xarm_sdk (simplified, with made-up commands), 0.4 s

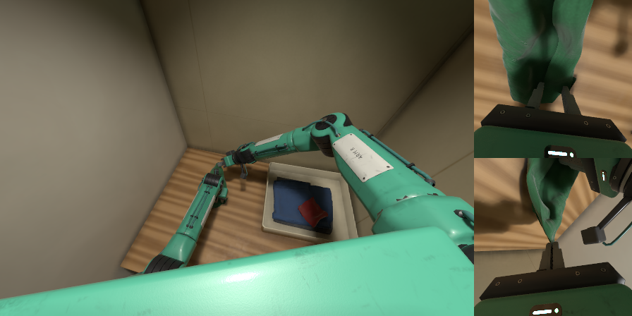R 691 -10 146, 32 66 -68, -52 72 46, 2. L 552 26 27, 8 -2 -100, -34 -94 0, 37. Base. Head -9 52. Camera 131 -12 905, 61 -9 -79, -15 -99 0
right.set_servo_cartesian([691.3, -9.6, 145.8, 146.2, 34.7, -165.4])
right.set_gripper_position(18)
left.set_servo_cartesian([551.6, 25.9, 27.0, -179.7, -4.8, -19.8])
left.set_gripper_position(290)
base.move(0.0, 0.0, 0.0)
head.move(-8.6, 51.7)

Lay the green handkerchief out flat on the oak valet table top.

right.set_servo_cartesian([691.5, -9.5, 145.7, 146.2, 34.7, -165.3])
right.set_gripper_position(31)
left.set_servo_cartesian([551.1, 25.1, 16.3, -179.8, -4.8, -19.8])
head.move(-8.5, 51.8)
